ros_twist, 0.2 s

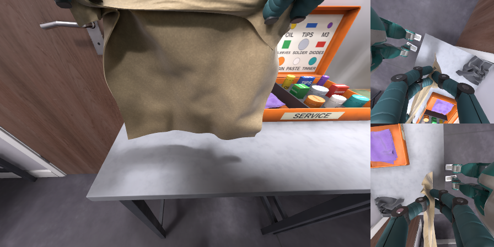R 334 -84 238, 1 0 -100, -100 0 -1, 0, tips 0 -8 146, 12 3 147, -12 5 148. L 337 87 245, 0 -1 -100, 93 37 0, 0, tips 0 7 144, 12 -7 145, -12 -5 142. Base. Head 0 42. Camera 192 0 228, 74 0 -67, 0 -100 0

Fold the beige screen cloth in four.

right_twist: {linear: {x: 0.001, y: 0.013, z: 0.000}, angular: {x: 0.00, y: 0.00, z: 0.00}}
right_gripper: {position: 0.000}
right_thumb: {thumb_x: 0.000, thumb_y: 0.000, thumb_z: 0.000}
right_index: {index_x: 0.000, index_y: 0.000, index_z: 0.000}
right_middle: {middle_x: 0.000, middle_y: 0.000, middle_z: 0.000}
left_twist: {linear: {x: 0.000, y: -0.015, z: 0.002}, angular: {x: 0.00, y: 0.00, z: 0.00}}
left_gripper: {position: 0.000}
left_thumb: {thumb_x: 0.000, thumb_y: 0.000, thumb_z: 0.000}
left_index: {index_x: 0.000, index_y: 0.000, index_z: 0.000}
left_middle: {middle_x: 0.000, middle_y: 0.000, middle_z: 0.000}
cmd_vel: {linear: {x: 0.000, y: 0.000}, angular: {z: 0.00}}
head: {pan: 0.00, tilt: 0.00}
